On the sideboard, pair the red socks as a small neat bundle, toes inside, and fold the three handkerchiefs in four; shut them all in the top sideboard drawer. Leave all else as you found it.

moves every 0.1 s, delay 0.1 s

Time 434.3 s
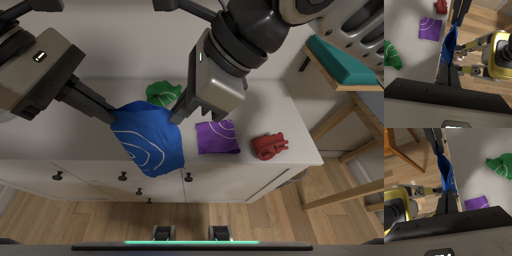C554 R494553293447585502503500600003e589535299 L467554293553585499497500400003e376524261 E500554

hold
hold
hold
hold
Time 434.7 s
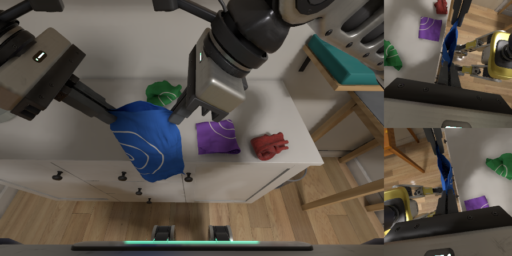C554 R494553293447585502503500600003e589535299 L467554293553585499497500400003e376524261 E500554

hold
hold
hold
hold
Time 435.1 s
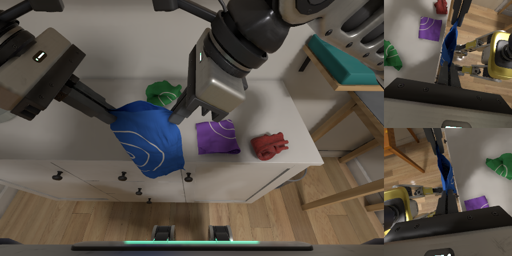C554 R494553293447585502503500600003e589535299 L467554293553585499497500400003e376524261 E500554

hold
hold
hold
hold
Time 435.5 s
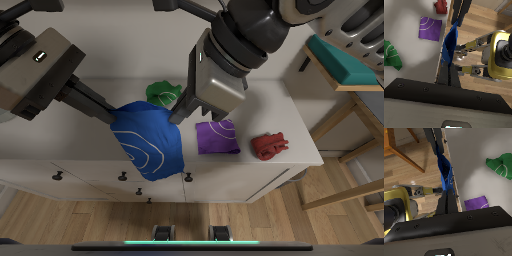C554 R494553293447585502503500600003e589535299 L467554293553585499497500400003e376524261 E500554

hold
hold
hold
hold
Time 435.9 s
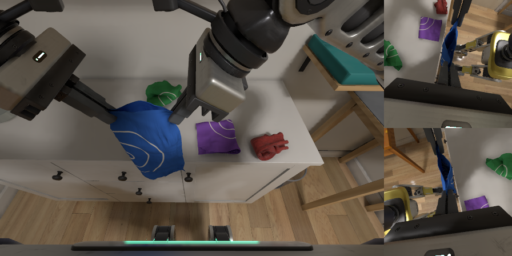C554 R494553293447585502503500600003e589535299 L467554293553585499497500400003e376524261 E500554

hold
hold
R500508499 L500509499e498497496
R500517498 L500518498e498500495
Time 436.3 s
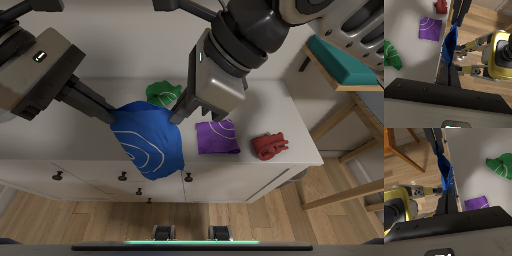C554 R494553293447585502503500600003e589535299 L467554293553585499497500400003e376524261 E500554

R500522497 L500521498
R500522498 L500522498
R500521498 L500521498
R500521499 L500521498
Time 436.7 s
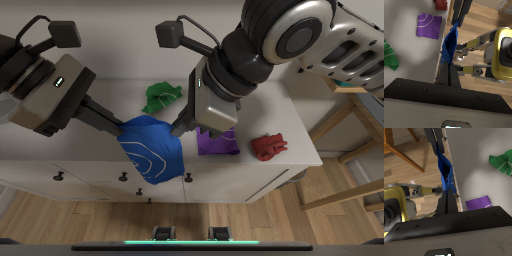C554 R493563292447585502503500600003e590541298 L468563293553585499497500400003e375526259 E500554

R500521501499500501500 L500521501500500500500
R500521504498500500500 L499521505498500500500
R500521506497501500500 L500521507
R500522506 L500521506498500500500
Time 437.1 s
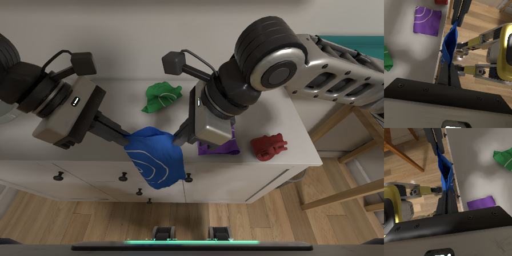C554 R493572292447585500503502600003e592547296 L467573293553585498497499400003e375529259 E500554

R501521506498500500500 L500521506498500500500
R501521507497500500500 L500521506497500500500
R500520511497500500500 L500520511497500501500
R500518516497500500500 L501518516497500501500
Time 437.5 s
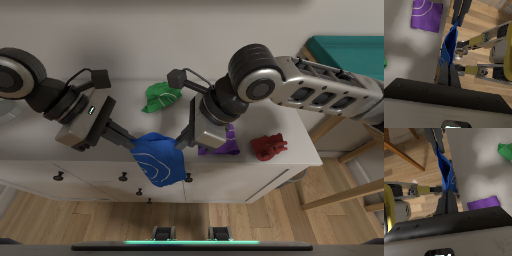C554 R494581295447585497503506600003e593552293 L467582296553584494497495400003e376532262 E500554

R501517519496500500500 L500517519496500500500
R500517519496501500500 L500517519496500500500
R500517518496501500500 L500517519496500500500
R500517519496500500500 L500517519496500500500
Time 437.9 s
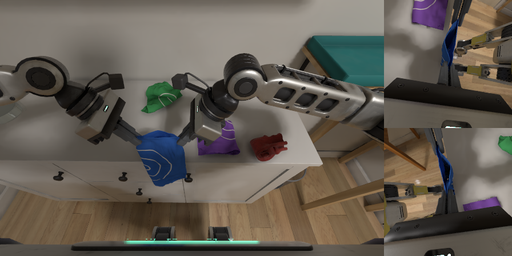C554 R494589302447584493504511599003e593555292 L468589303553584489497489401003e380535268 E500554

R501517519496500501500 L500517519496500500500e509504515
R501516519496500501500 L501516519497500500500
R501510521 L501510522
R500504524 L500504524
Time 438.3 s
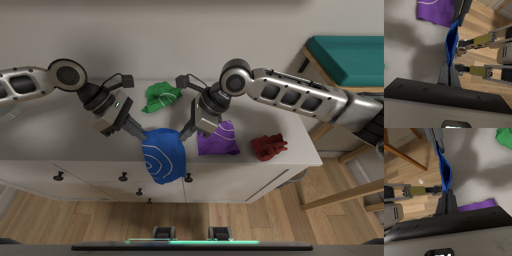C554 R494597310446583487503517598003e591558291 L468597311553583485497484401003e384538275 E500554

R500501526501501499500 L500501525
R501501526 L501500525
R501501525501500500500 L500501526501500500500
R501501525 L500501526
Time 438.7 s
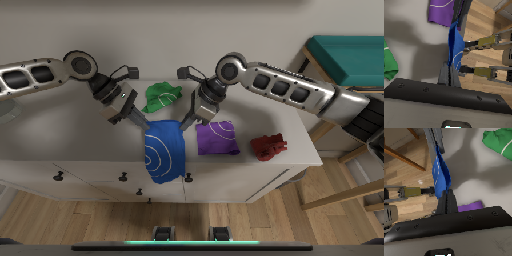C554 R494598321447584488504517598003e587557294 L468598322553583484497483401003e389540281 E500554

R500501525501500500500 L500501525
R501501526 L500501525501500500500
R501501525e489494507 L501501526
R501501525e488493507 L501501525501499500500
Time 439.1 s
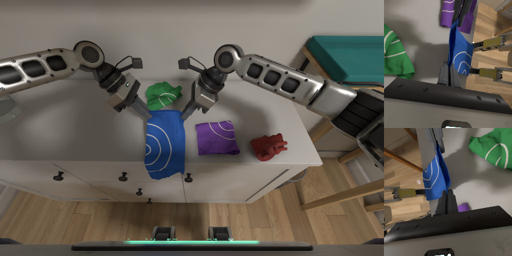C554 R495598332446584488503516599003e583556296 L468598333553584485497485401003e394541286 E500554

R500502526501500500500 L500501525
R500501526 L500501525501500500500
R501501525501501500500 L500501526
R501501522502501500500 L500500523502500501500e515497512
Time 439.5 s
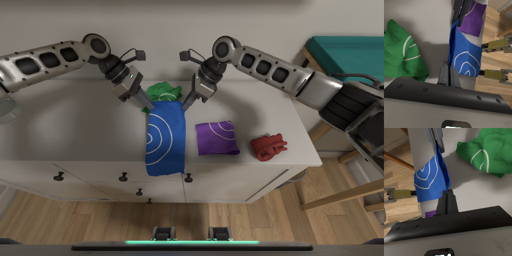C554 R495599343446584489503515599003e577554299 L469599344553584486497485401003e401542292 E500554

R500498508505500500500 L500498508505500501500
R500494493508500499500 L500495492508500500500
R500493484509500499500 L499493483509500500500
R500493483509500500500 L500492483509500499500
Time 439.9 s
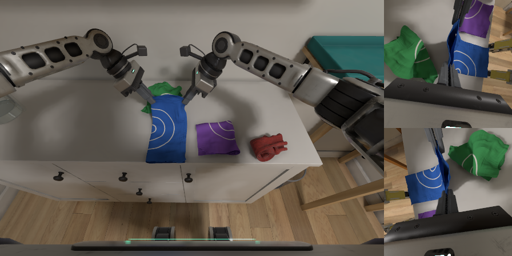C554 R495598347447584495504509600003e576554299 L469598348553585492497492400003e401541292 E500554

R500494483508500500500 L500493483508500499500
R500494482508500500500 L500494482508500500500
R499494482508500500500 L500495482508500500500
R499494482507500500500 L500494483508500500500
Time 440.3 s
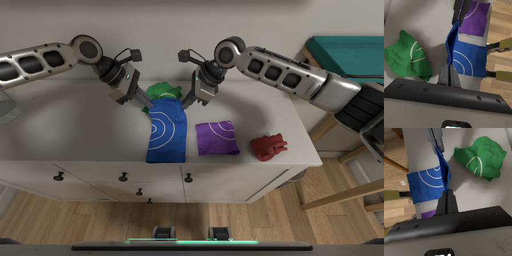C554 R495595339447585506504495600003e584554297 L469595340553585503498505400003e392539285 E500554

R500494483507500500500e513496496 L499494483507500500500
R500495484507500500500 L500495483507501499500e487494485
R500496490505500500500 L500497489
hold
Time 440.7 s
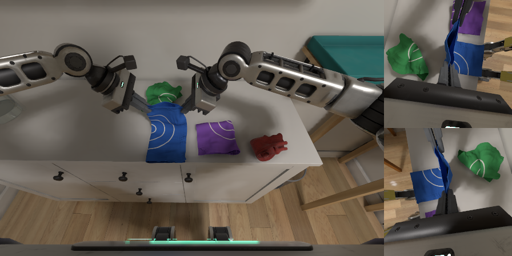C554 R495593332447584515504485599003e590552295 L469593333554584513498516401003e386537278 E500554

L500500501500500500500
hold
hold
R500501494502500500500 L500500494502500500500
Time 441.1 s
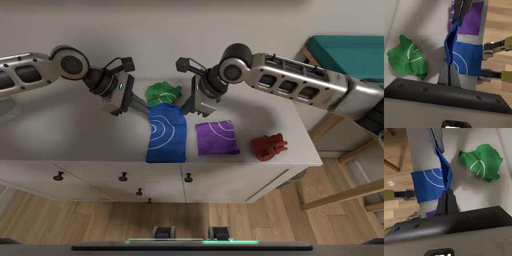C554 R495592331447583516504483598003e590552294 L469592332554583513497517402003e385537277 E500554

R500501489504500500500 L500501489504500500500
R500501486505500500500 L499501486505500500500
R499500486505500500500 L499501486505500500500
R500501487505500500500 L500501486505500500500
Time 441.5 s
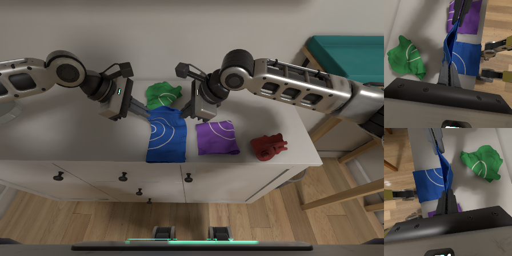C554 R495593327447583520504479598003e592553293 L468593328554582517498522402003e383537274 E500554

R500501487505500500500 L500501486505500500500
R499504487504500500500 L500504487504500500500
R499507487504500499500 L500508488504500500500
R500509487505500499500 L500509488505500500500
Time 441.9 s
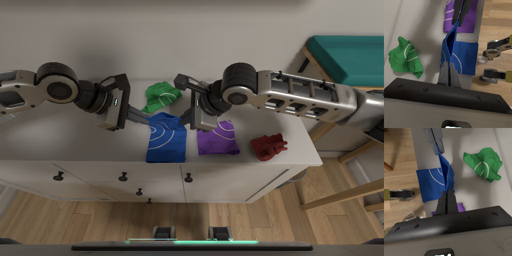C554 R494593322447581526504472596003e593555291 L468593322554581523498529404003e380537269 E500554

R500509487505500500500 L500509487505500500500
R500509487505500500500 L500509487505500500500
R500509488504500500500 L499509487505500500500
R500510489504500500500 L500510489504500500500
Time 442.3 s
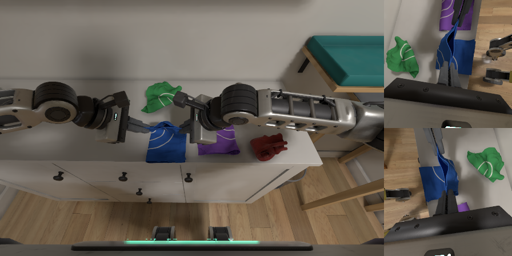C554 R494597316448579531503465594003e594559289 L468597317554579529498536407003e378538265 E500554

R500512491504500500500 L500512491504500500500
R499513491504500500500 L500513492504500500500
R499513491504500500500 L500512492504500500500
R499512491504500500500 L500512491504500500500
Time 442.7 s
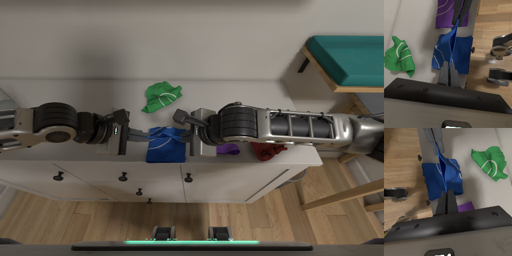C554 R494602312448577536503460591003e595563286 L468602313554577534498541409003e377540261 E500554

R500511492504500500500 L500511492504500500500
R500507495 L499507495
hold
hold
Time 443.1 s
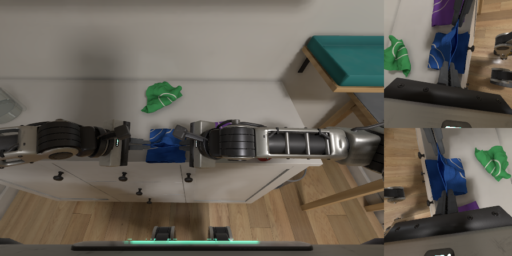C554 R494606309448576540503455589003e595567283 L468607310554575537498546411003e377542259 E500554

hold
R500505498502500500500 L500506498502500500500
R500511496504500500500 L500512496504500500500
R499514494505500500500 L499514494505500500500
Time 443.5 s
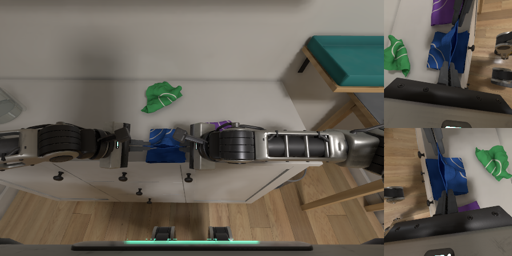C554 R494608308448575541503454589003e595567283 L468608309554575539498547412003e377543259 E500554

R499513494505500500500 L499512494505500500500
R499512495505500500500 L499512496505500500500
R500510497505500500500 L500511497505500500500
R500510497505500500500 L500510497505500500500
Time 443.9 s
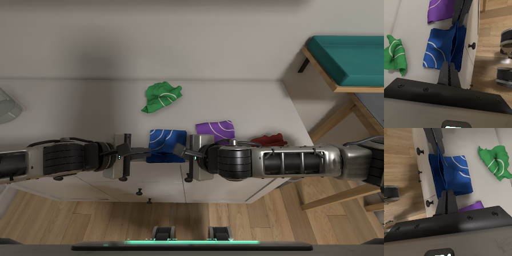C554 R494613306448572547503447585003e594572279 L468614307554572544498553416003e377546256 E500554

R500509496505500499500 L500509497504500500500
R500506497 L500505497503500500500
hold
L500500500
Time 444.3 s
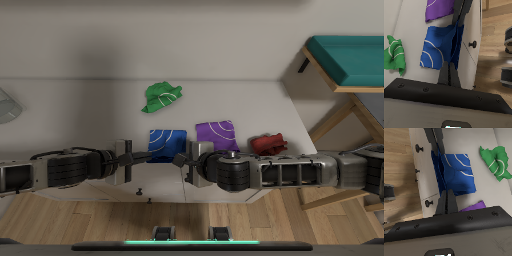C554 R493617304449570550503443582003e594575276 L468617306554569548498558418003e377549254 E500554

hold
R500499501500500500513 L500500500500500500513
R501498500 L499498499
R502496499 L499496499
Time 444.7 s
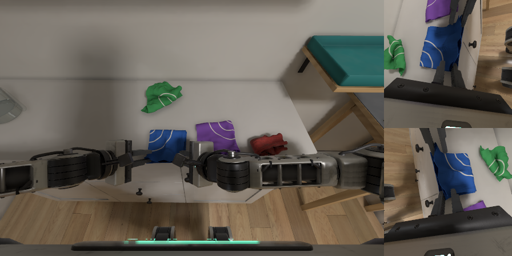C554 R494616305449570550503443582016e594575276 L468617306554569548498558418016e377549254 E500554

hold
hold
L499500500
hold
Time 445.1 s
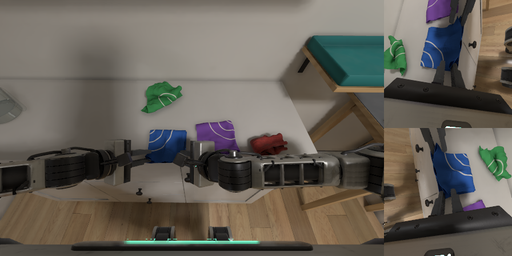C554 R494616304449570550503443582016e594575276 L467616305554569548498558418016e377548254 E500554

hold
hold
R505496496500500500503 L495496497500500500503
R510492493500500500506 L490492494500500500506
R512491493 L488491493
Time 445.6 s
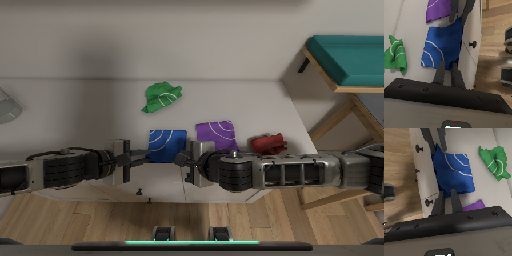C554 R495615304449570550503443582019e595574276 L466615305554569548498558418019e376547253 E500554

R512491493e512491497 L488491493
R512491493 L488491494
R511492493 L489492494
R507495496 L493495496
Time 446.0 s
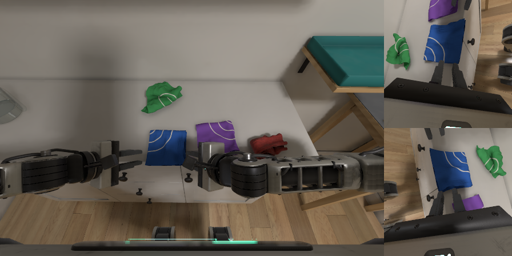C554 R500611301449570550503443582022e600571274 L461611302554569548498558419022e373541247 E500554

R503498499500500500503 L497498498500500500503
R500500500
hold
hold
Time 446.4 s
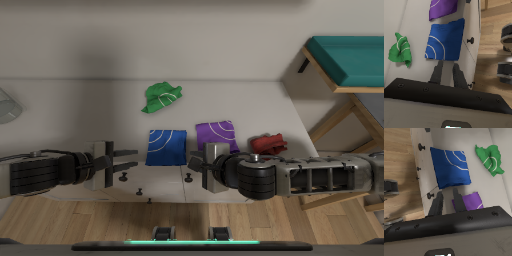C554 R502610299449570550503443582025e602570273 L459610301554569548498558419025e373539245 E500554

hold
R499497501498500501500 L497498504495496497500
R498494503497500502500 L494495508490492495500
R498492504496500502500 L493493510488490495500
R498492504496500502503 L492494510488490495500
